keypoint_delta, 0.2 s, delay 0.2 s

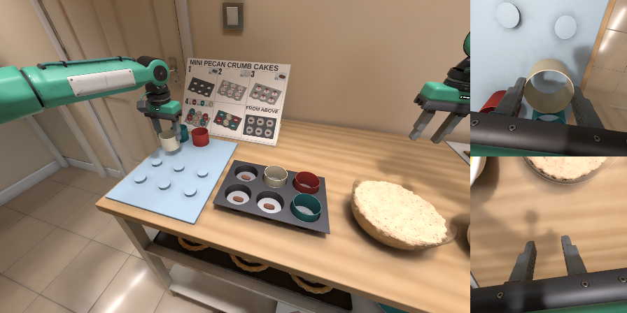R 472 242 389, 0 100 0, -95 0 30, 36. L -231 337 549, 0 100 0, -95 0 30, 62. Base. Head -1 38. Camera 1255, 0 62 79, 100 0 0

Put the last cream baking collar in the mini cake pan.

R501500499499500501499500501 L572483444504501498496501501 B500500500
